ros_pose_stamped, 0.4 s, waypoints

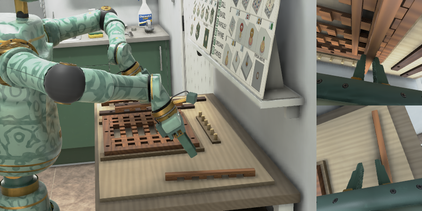R 531 -339 78, 49 -4 -87, -10 -100 -1, 28. L 481 127 96, 52 0 -86, 0 100 0, 17. Base. Camera 300 -1679 606, 10 95 -28, 99 -12 -5
right_pose: {position: {x: 0.5308, y: -0.3394, z: 0.0785}, orientation: {x: 0.966, y: -0.048, z: 0.255, w: 0.010}}
right_gripper: {position: 0.0276}
left_pose: {position: {x: 0.4809, y: 0.1273, z: 0.0962}, orientation: {x: 0.000, y: 0.963, z: 0.001, w: 0.269}}
left_gripper: {position: 0.0166}
base: {forward: 0.0000, left: 0.0000, turn_left: 0.000}

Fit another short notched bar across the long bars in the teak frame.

right_pose: {position: {x: 0.5523, y: -0.3822, z: 0.0567}, orientation: {x: 0.965, y: -0.058, z: 0.254, w: 0.014}}
left_pose: {position: {x: 0.4603, y: 0.0518, z: 0.0860}, orientation: {x: 0.001, y: 0.962, z: -0.002, w: 0.273}}
left_gripper: {position: 0.0000}
base: {forward: -0.0001, left: -0.0001, turn_left: 0.000}
